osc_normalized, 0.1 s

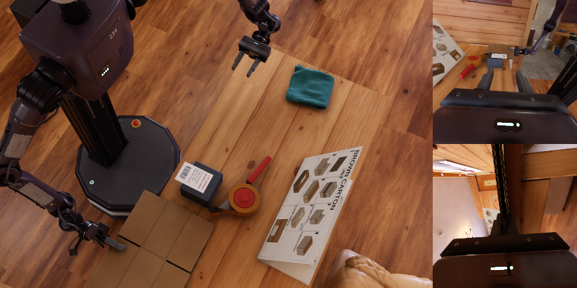R 381 -419 8, 100 7 1, 1 0 -100, 10. L 434 305 207, 0 -99 -15, -100 0 0, 49. Base. Camera 836 -560 1624, -21 36 -91, 86 51 0

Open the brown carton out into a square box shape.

[-0.001, 0.001, 0.002, -0.005, 0.004, -0.003, 0.85, 0.000, 0.000, 0.000, 0.000, 0.000, 0.000, 0.10, 0.000, 0.000, 0.000]
